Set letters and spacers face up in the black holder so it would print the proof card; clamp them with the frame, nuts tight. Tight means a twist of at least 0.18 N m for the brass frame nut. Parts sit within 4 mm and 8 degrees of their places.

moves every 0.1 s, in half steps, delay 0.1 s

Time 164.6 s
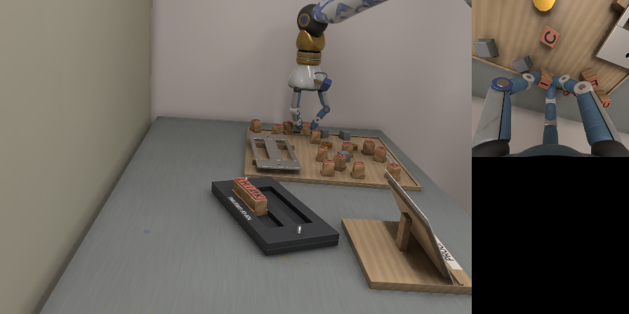C519 R545578552500600500401500513014t500473646i508505646m492505647e601488501

R500454496
R495454481
R489460459500496500500
R481476423500492500500
R474490393500488500500
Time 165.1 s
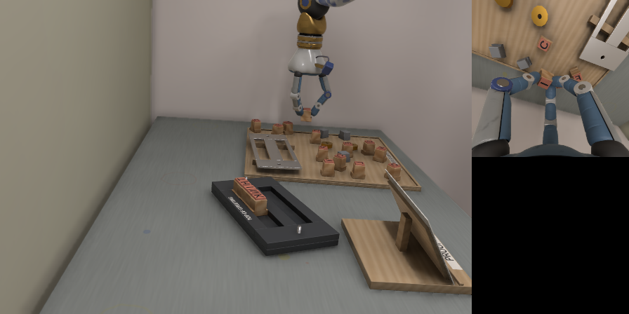C519 R542569543500600500401500511014t500473646i508505646m492505647e602480495

R467498372500486500500
R465500367500484500500
R467498368501484498500
R467498368499484497500
R466500365498486499500
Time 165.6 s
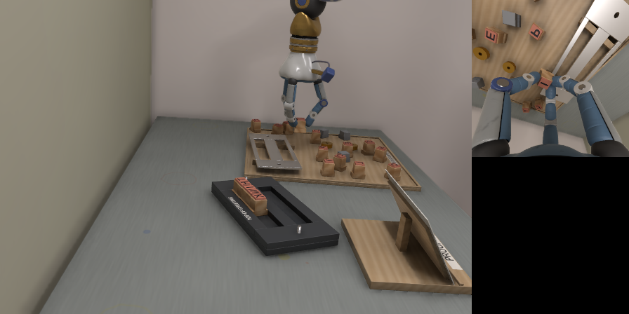C519 R534568509500600501400500497014t500473646i508505646m492505647e600470478

R466500365498486499500
R468498366500484500500
R467498368500484500500
R467500368498486499500
R465500367498486499500
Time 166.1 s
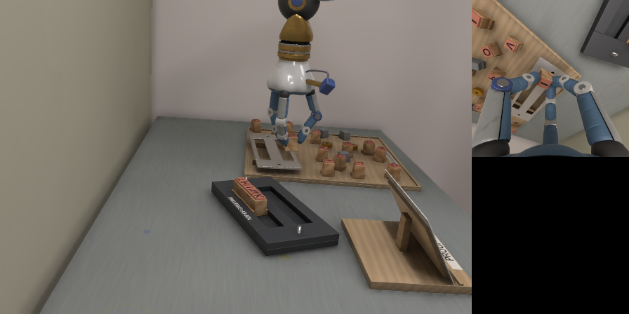C519 R525568473500600501401500483014t500473646i508505646m492505647e596468463

R465500367500484500500
R466500370499484502500
R467500368497484501500
R466500370498486499500
R470502382500488500500
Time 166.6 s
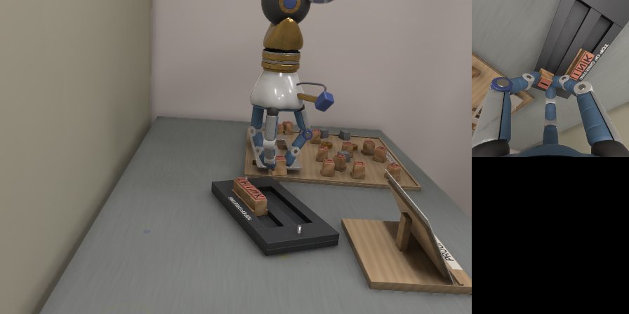C519 R516568438500600500405501470014t500473646i508505646m492505647e590474448

R474502399499488502500
R482502428499490502500
R488502454
R494502478
R499502493
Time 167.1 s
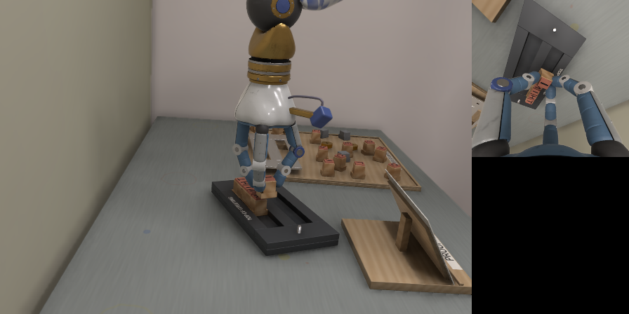C519 R512569421500600501407500464014t500473646i508505646m492505647e587480439

hold
hold
hold
R500498500500498500500
hold
R500500500
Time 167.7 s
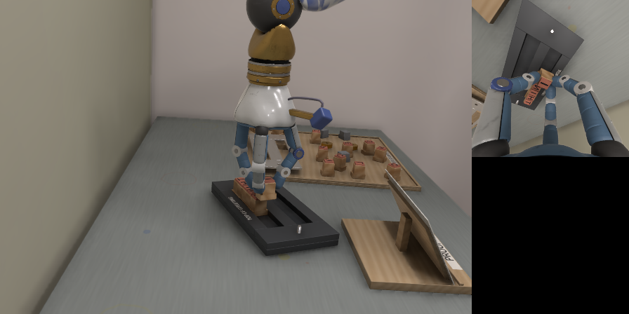C519 R512569421500600500407500463014t500473646i508505646m492505647e586480439

hold
hold
R499500502500502500500
R499500502499502502500
R500506504499502502500
R501514503499502502500
